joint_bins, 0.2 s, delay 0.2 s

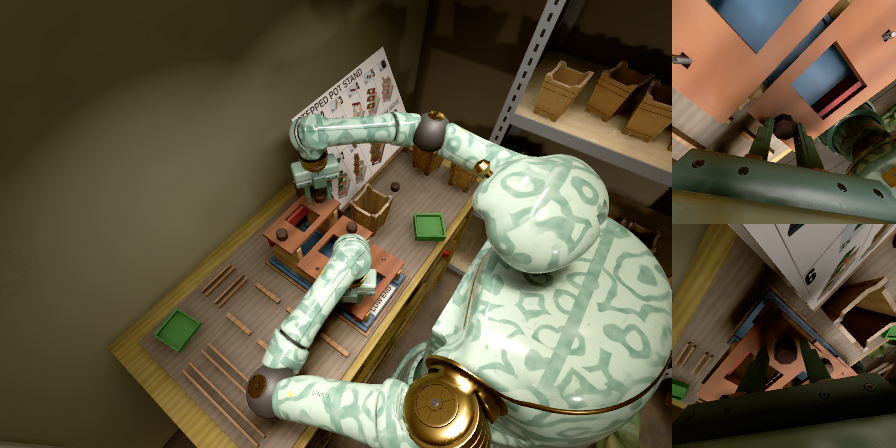R joints 96 13 -77 66 130 -125 -48, 571 -69 1000, -6 3 -100, -57 -82 0, 43. L joints 69 27 -72 125 121 -137 -94, 356 79 904, 0 0 -100, -84 -54 0, 28. Torso joints 295. Base. Camera 148 371 1739, 37 -44 -82, -79 -61 -3

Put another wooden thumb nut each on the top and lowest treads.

125 126 133 127 127 120 98 101 124 127 132 128 130 122 45 0 128 128 128 128
